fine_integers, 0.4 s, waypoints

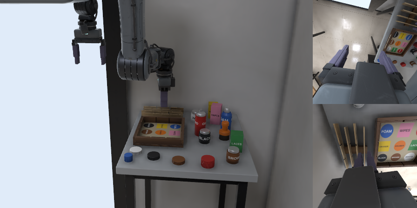R 421 -303 84, 0 0 -100, -99 -14 0, 16. L 320 -21 288, 0 0 -100, 0 -100 0, 94. Base. Camera -831 -408 555, 93 10 -35, 11 -99 0
42074,-30316,8400,23731,-20556,-77,1563,32017,-2147,28802,-31408,-4,-17,9400,0,0,0

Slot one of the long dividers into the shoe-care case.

44957,-29059,5853,21937,-22495,-53,1563,31961,-2131,28787,-31411,-5,5,9400,-4,18,0
